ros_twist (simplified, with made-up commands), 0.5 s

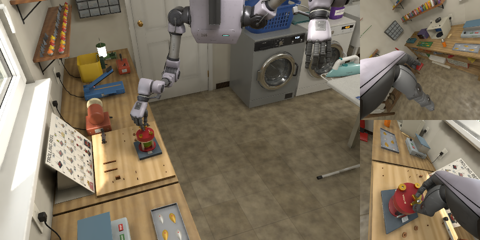R 514 -333 170, 3 0 -100, 98 -19 3, 9, tips 14 27 125, 22 59 126, 5 44 68, -12 42 60, -27 39 54. L 592 425 635, 0 0 -100, -100 0 0, 96, tips 15 12 123, 26 -105 124, 5 -106 125, -16 -106 122, -40 -102 103. Base. Camera 1687 240 1127, -77 -24 -59, -24 97 -7

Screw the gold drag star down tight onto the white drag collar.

right_twist: {linear: {x: 0.000, y: 0.000, z: -0.001}, angular: {x: 0.00, y: 0.00, z: 0.00}}
right_gripper: {position: 0.025}
right_thumb: {thumb_x: -0.002, thumb_y: -0.031, thumb_z: 0.001}
right_index: {index_x: 0.004, index_y: 0.042, index_z: 0.002}
right_middle: {middle_x: 0.000, middle_y: 0.000, middle_z: 0.009}
right_ring: {ring_x: 0.000, ring_y: -0.002, ring_z: 0.008}
right_little: {little_x: 0.000, little_y: -0.002, little_z: 0.008}
left_twist: {linear: {x: 0.000, y: 0.000, z: 0.000}, angular: {x: 0.00, y: 0.00, z: 0.00}}
left_gripper: {position: 0.096}
left_thumb: {thumb_x: 0.000, thumb_y: 0.000, thumb_z: 0.000}
left_index: {index_x: 0.000, index_y: 0.000, index_z: 0.000}
left_middle: {middle_x: 0.000, middle_y: 0.000, middle_z: 0.000}
left_ring: {ring_x: 0.000, ring_y: 0.000, ring_z: 0.000}
left_little: {little_x: 0.000, little_y: 0.000, little_z: 0.000}
cmd_vel: {linear: {x: 0.000, y: 0.000}, angular: {z: 0.000}}
